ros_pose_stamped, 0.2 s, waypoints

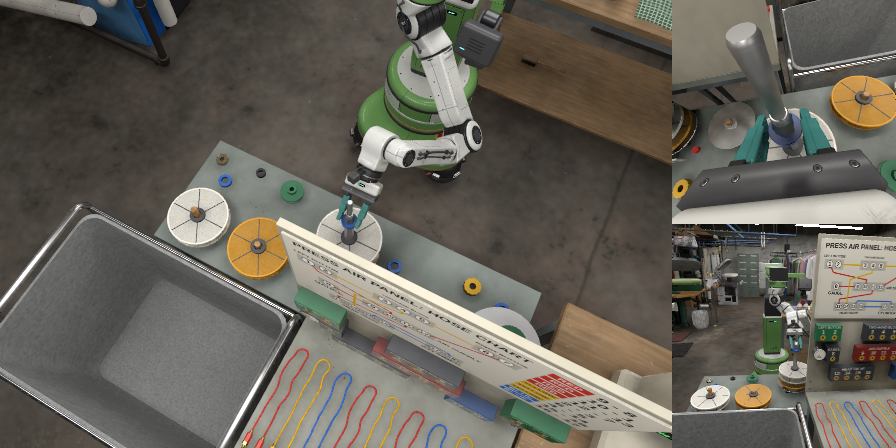R 906 54 278, 79 -2 -61, -2 -100 0, 44. Base. Camera 1382 263 1548, -33 -17 -93, -44 90 -1
pose: {position: {x: 0.9061, y: 0.0543, z: 0.2777}, orientation: {x: 0.897, y: -0.011, z: 0.441, w: 0.004}}
gripper: {position: 0.0440}
base: {forward: 0.0000, left: 0.0000, turn_left: 0.000}

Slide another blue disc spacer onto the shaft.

pose: {position: {x: 0.9064, y: 0.0543, z: 0.2275}, orientation: {x: 0.898, y: -0.011, z: 0.441, w: 0.004}}
gripper: {position: 0.0346}
base: {forward: -0.0001, left: 0.0000, turn_left: 0.000}
